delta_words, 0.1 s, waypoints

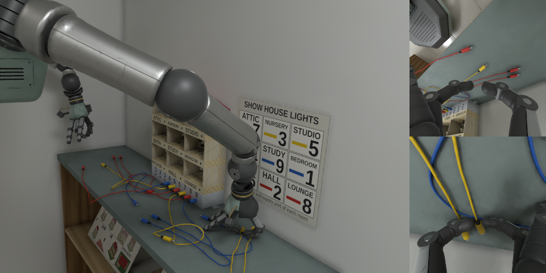R 129 539 969, 8 97 25, -92 -3 40, 10, tips 0 -14 128, 23 102 130, 0 14 130, -23 101 131. L -480 411 1507, 25 97 -5, 17 0 99, 12, tips 0 15 129, 23 -102 129, 0 -14 131, -23 -103 129. Base. Camera 542, 1 25 97, 100 -4 0

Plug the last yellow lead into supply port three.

R left 1 down 3 tipaway 0 open 2t500498502i500501500m500500500r500500499 L right 1 near 1 open 1t500500500i500500500m500499500 B500500500
